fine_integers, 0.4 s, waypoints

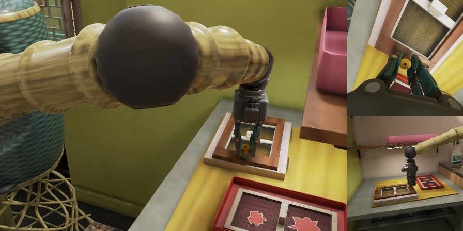R 705 -144 83, 0 0 -100, 98 -19 0, 23. Camera 455 -902 564, 7 89 -45, 100 -7 0
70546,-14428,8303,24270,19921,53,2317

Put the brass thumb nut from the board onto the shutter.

70604,-14283,7574,24192,20024,77,1296
